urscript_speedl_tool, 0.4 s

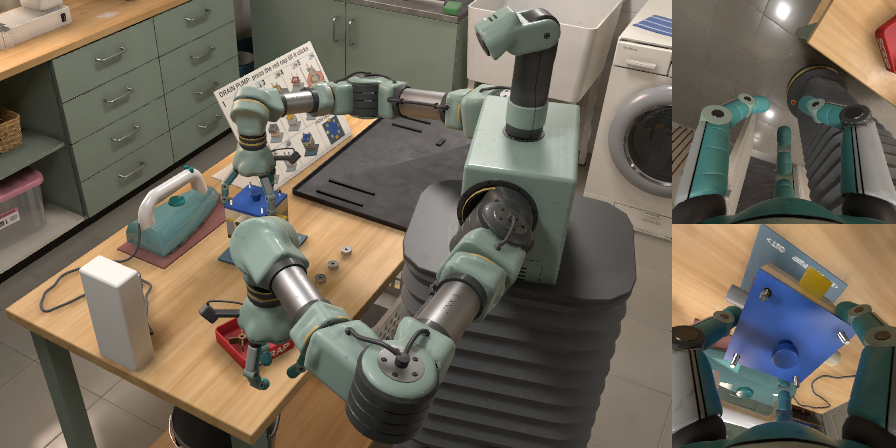R -185 927 1423, -2 100 0, -44 -1 -90, 110, tips 0 -57 147, 58 34 147, -57 33 147. L -99 835 810, 0 100 0, -49 0 87, 37, tips 0 27 146, 23 -13 146, -23 -13 146. Base. Camera 1060, 0 57 82, 100 0 0

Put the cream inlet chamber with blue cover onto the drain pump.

speedl(in_tool([0.001, -0.001, 0.000, 0.00, 0.00, 0.00]), a=5) # right
rq_move(34) # right
set_thumb([0.000, -0.034, 0.000]) # right
set_index([0.038, 0.016, -0.002]) # right
set_middle([-0.037, 0.015, -0.002]) # right
speedl(in_tool([0.000, 0.000, 0.000, 0.00, 0.00, 0.00]), a=5) # left
rq_move(188) # left
set_thumb([0.000, 0.000, 0.000]) # left
set_index([0.000, 0.000, 0.000]) # left
set_middle([0.000, 0.000, 0.000]) # left
set_base([0.000, 0.000, 0.000])
